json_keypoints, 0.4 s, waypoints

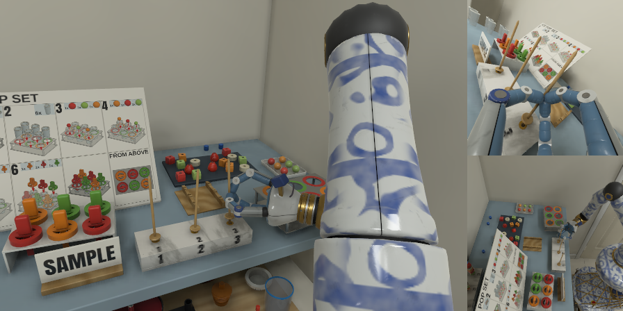R 493 -76 105, 71 70 -4, 70 -71 5, 2, tips 0 -11 132, 7 4 132, -7 4 132. Base. Camera -21 174 438, 82 -41 -40, -43 -90 5
{"arm": {"points": [407.3, -160.6, 109.4, 485.0, -68.6, 104.5, 500.4, -84.1, 105.5], "thumb": [0.0, -11.2, 131.9], "index": [6.7, 4.2, 132.4], "middle": [-6.8, 3.7, 132.3]}, "base": [0.0, 0.0, 0.000]}

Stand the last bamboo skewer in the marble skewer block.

{"arm": {"points": [407.5, -160.5, 104.4, 478.1, -61.3, 98.8, 507.9, -91.5, 100.8], "thumb": [0.0, -20.0, 132.6], "index": [17.5, 10.0, 132.3], "middle": [-17.6, 10.1, 132.2]}}
